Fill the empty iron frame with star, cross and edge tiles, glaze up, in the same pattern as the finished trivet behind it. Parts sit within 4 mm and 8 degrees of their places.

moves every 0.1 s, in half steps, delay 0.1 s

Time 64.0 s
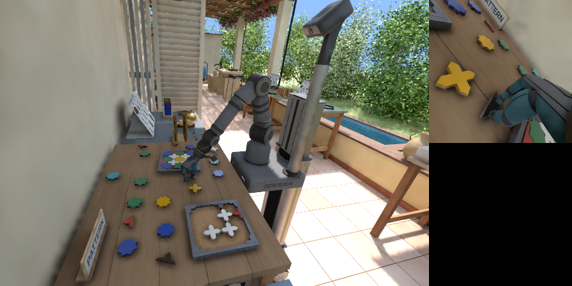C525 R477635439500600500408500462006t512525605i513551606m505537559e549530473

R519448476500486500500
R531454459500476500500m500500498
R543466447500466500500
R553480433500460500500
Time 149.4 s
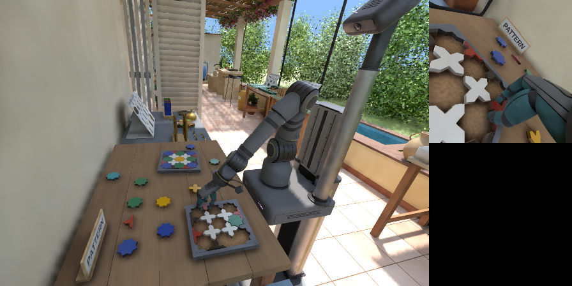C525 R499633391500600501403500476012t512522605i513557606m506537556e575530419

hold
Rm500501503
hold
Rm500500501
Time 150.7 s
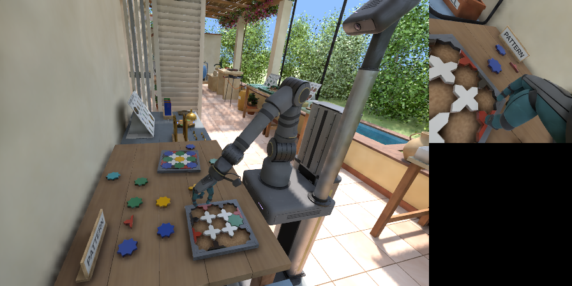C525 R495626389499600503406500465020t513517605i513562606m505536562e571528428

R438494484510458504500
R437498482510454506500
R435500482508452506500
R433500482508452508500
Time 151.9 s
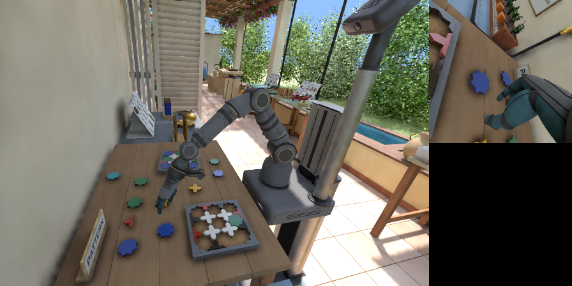C525 R462625380479597510459501409020t513517605i513562606m505536562e540539435

R434500486502452512500
R432500486502452514500
R432500486502452514500
R432502484500452514500
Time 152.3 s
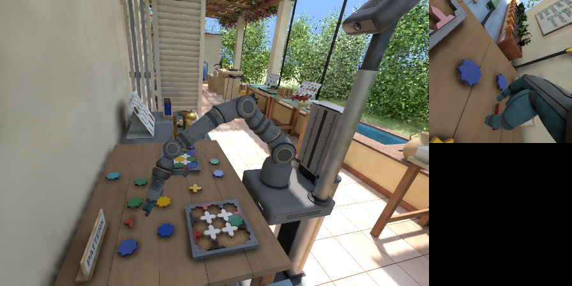C525 R451625377470595505486500401020t513517605i513562606m505536562e529548438

R434504484500454512500
R436506486500456512500
R440508486498458512500
R448508490498466510500
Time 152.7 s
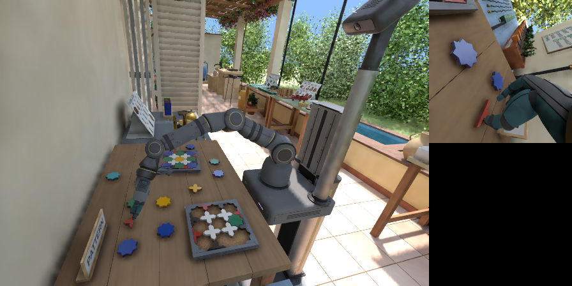C525 R440625374464593496512500401020t513517605i513562606m505536562e520561437

R462506495498474508500
R478502497
hold
R496498500500498502500
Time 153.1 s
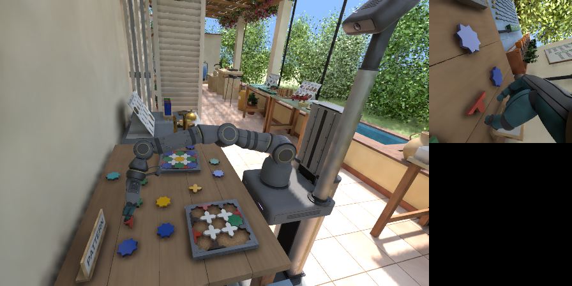C525 R434627373461592489527500404020t513517605i513562606m505536562e515575431

hold
hold
hold
R500502502
R502512502
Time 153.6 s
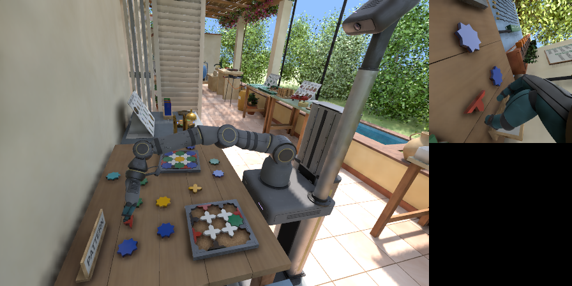C525 R433627373461591489527500404020t513517605i513562606m505536562e515576430

R502526502
R502536502
R500540502
R500536502
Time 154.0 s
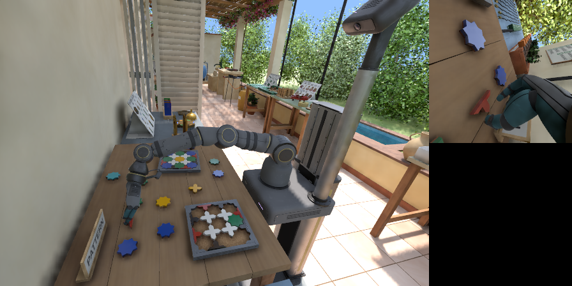C525 R434631373461591489527500404020t513517605i513562606m505536562e514577431

R500528500
hold
hold
hold
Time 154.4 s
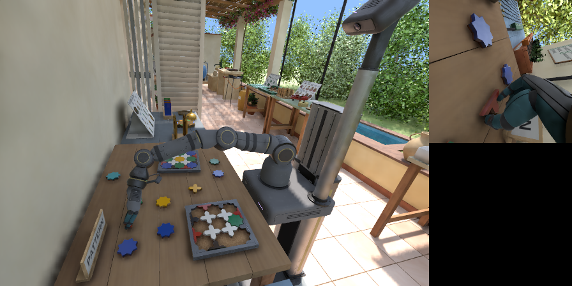C525 R434635373461591489527500404020t513517605i513562606m505536562e514579431

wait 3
R502500502
hold
hold
R502498500
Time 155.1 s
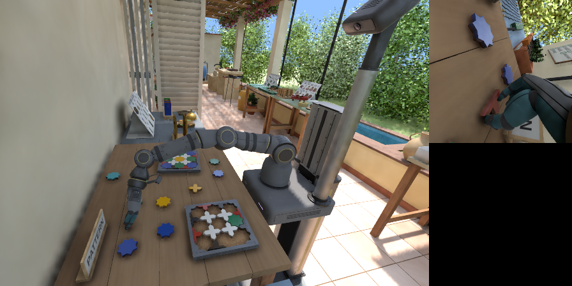C525 R434635373461591489527500404020t513517605i513562606m505536562e514579431

hold
hold
hold
Rt500506500i500493500
hold
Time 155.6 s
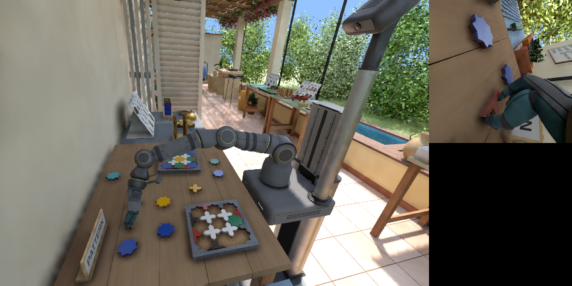C525 R434635373461591489527500404020t513517605i513562606m505536562e514579432

Rt500506500i500493500
Rt500506500i500493500
Ri500493500
Rt500506500i501493500
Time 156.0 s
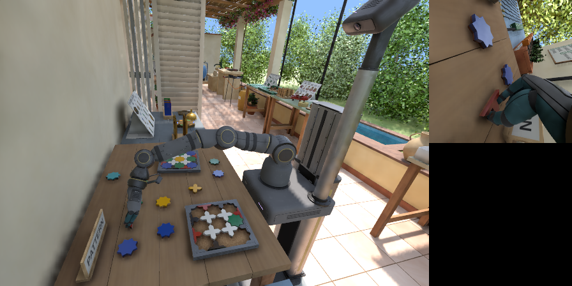C525 R434635373461591489527500404008t513524605i513553606m505536562e514579432

Rt500502499i501496499
Rt500507498i501493497m500500499
Ri501493497m500500497
Rt500509498i501492498e496508508
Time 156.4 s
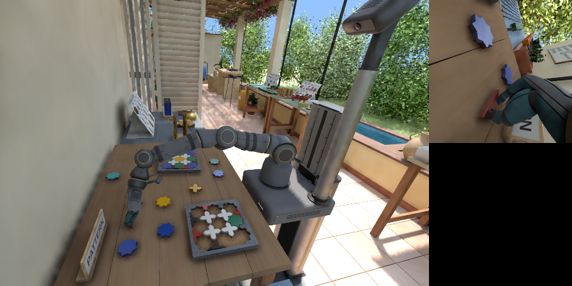C525 R434635373461591489527500404006t513525605i513550606m505537562e514579432

Rm500500497e495514518
Rt501508498m500500497
Re493522520
hold
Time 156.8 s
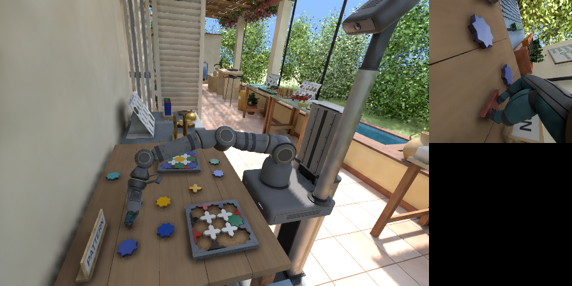C525 R434635373461591489527500404005t513525605i513551606m505537558e513580433

R500490502m500500498e495516516
R498476502e500504508
R508460500500504500500
R520450497500510500500
